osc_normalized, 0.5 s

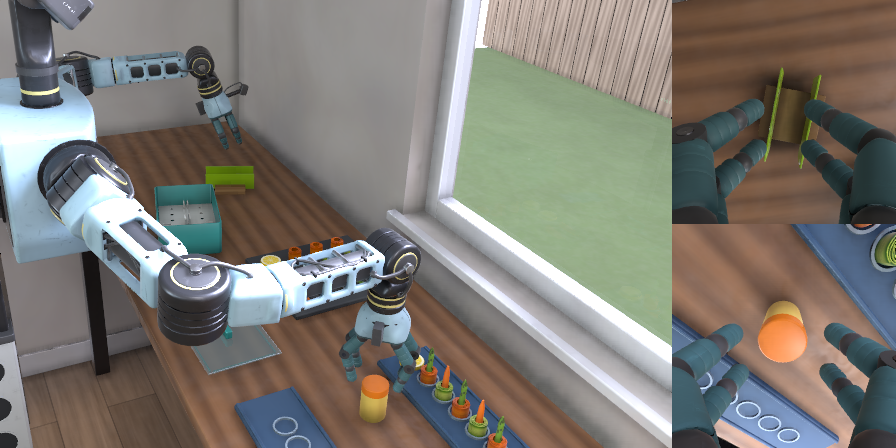R 448 -494 92, 0 1 -100, 71 -70 -1, 60, tips 19 -38 131, 19 38 131, -19 38 131, -19 -38 131. L 559 438 140, 34 -3 -94, -18 -98 -3, 29, tips 18 23 131, 19 -23 131, -19 -22 131, -19 22 131. Base. Camera -103 -1266 856, 45 76 -47, 88 -48 6

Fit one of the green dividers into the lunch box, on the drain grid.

[-0.001, 0.002, 0.001, 0.000, 0.000, 0.000, -0.08, 0.000, 0.000, 0.000, 0.000, 0.000, 0.000, 0.000, 0.000, 0.000, 0.000, 0.000, 0.000, 0.035, 0.041, -0.319, -0.046, -0.026, -0.189, 0.48, 0.000, 0.000, 0.000, 0.000, 0.000, 0.000, 0.000, 0.000, 0.000, 0.000, 0.000, 0.000, 0.000, 0.000, 0.000]
